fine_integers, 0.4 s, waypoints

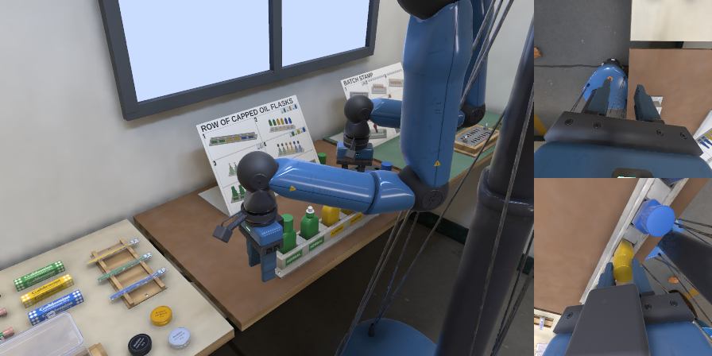R 253 -64 131, 0 0 -100, -94 -35 0, 32. L 300 370 148, 0 0 -100, 86 -51 0, 43. Base. Camera -23 905 710, 43 -76 -49, -87 -48 -2
25267,-6409,13063,-25727,17943,12,3195,30030,37038,14751,27224,15610,-30,4280,0,0,0

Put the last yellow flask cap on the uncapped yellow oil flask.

25194,-6444,12724,-15029,27576,-18,2282,30055,37036,14745,27227,15611,-36,4280,1,17,5
